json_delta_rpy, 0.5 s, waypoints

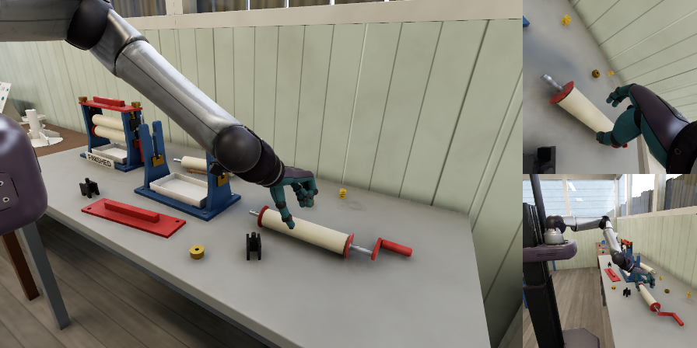R 553 -157 76, 17 -34 -92, 98 1 18, 62, tips 15 8 125, 24 85 126, 6 85 125, -10 40 66, -21 39 60. Base. Camera 54 -357 397, 79 47 -40, 52 -85 2

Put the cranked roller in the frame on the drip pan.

{"arm": {"position": {"x": 6.5, "y": -18.2, "z": -43.8}, "rotation": {"roll": -0.5, "pitch": 0.3, "yaw": 0.0}, "grip": 0.53, "thumb": {"thumb_x": 0.1, "thumb_y": 3.1, "thumb_z": 0.0}, "index": {"index_x": -0.5, "index_y": -3.8, "index_z": 0.0}, "middle": {"middle_x": 0.0, "middle_y": -4.3, "middle_z": 0.0}, "ring": {"ring_x": 0.0, "ring_y": 0.0, "ring_z": 1.0}, "little": {"little_x": -0.2, "little_y": 0.2, "little_z": 0.6}}, "base": {"forward": 0.1, "left": 0.1, "turn_left": 0.0}}
